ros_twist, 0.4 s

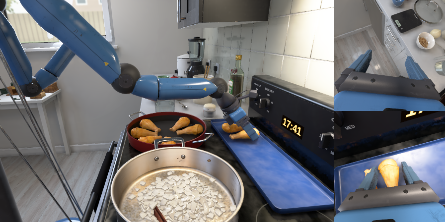R 609 -644 32, 41 -46 -79, -75 -67 0, 66. L 536 213 219, 66 10 -75, 16 -99 0, 94. Base. Camera -132 -892 388, 69 63 -34, 67 -75 -3

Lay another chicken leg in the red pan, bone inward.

right_twist: {linear: {x: 0.004, y: -0.004, z: -0.009}, angular: {x: 0.00, y: 0.00, z: 0.00}}
right_gripper: {position: 0.062}
left_twist: {linear: {x: 0.000, y: 0.000, z: 0.000}, angular: {x: 0.00, y: 0.00, z: 0.00}}
left_gripper: {position: 0.094}
cmd_vel: {linear: {x: 0.000, y: 0.000}, angular: {z: 0.000}}
